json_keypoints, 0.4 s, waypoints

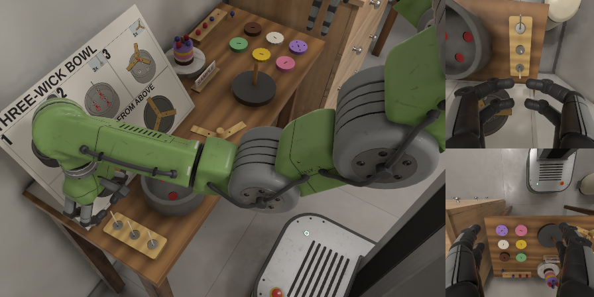R 327 -321 217, 0 0 -100, 0 100 0, 126, tips 18 -74 147, 18 74 147, -18 74 147, -18 -74 147. L 523 338 92, 0 0 -100, -3 100 0, 16, tips 18 16 131, 18 -16 131, -18 -16 131, -18 16 131. Base. Camera 146 521 793, 28 -50 -82, -86 -51 1
{"right": {"points": [327.6, -321.3, 337.1, 327.4, -394.2, 217.0, 327.4, -248.1, 217.1], "thumb": [18.4, -73.8, 146.7], "index": [18.4, 73.6, 146.7], "middle": [-18.4, 73.6, 146.7], "ring": [-18.4, -73.6, 146.7]}, "left": {"points": [522.3, 337.7, 212.0, 522.1, 356.0, 92.1, 523.2, 320.2, 91.9], "thumb": [18.4, 16.1, 130.7], "index": [18.4, -15.7, 130.6], "middle": [-18.4, -15.7, 130.6], "ring": [-18.4, 15.7, 130.6]}, "base": [0.0, 0.0, 0.000]}

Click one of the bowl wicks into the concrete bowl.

{"right": {"points": [327.7, -321.1, 337.1, 327.6, -394.1, 217.0, 327.6, -248.0, 217.2]}, "left": {"points": [523.2, 339.7, 178.8, 522.7, 357.6, 58.8, 523.8, 322.0, 58.8], "thumb": [18.4, 16.5, 130.6], "index": [18.4, -15.7, 130.4], "middle": [-18.4, -15.7, 130.4], "ring": [-18.4, 15.7, 130.4]}, "base": [-0.1, 0.0, 0.000]}
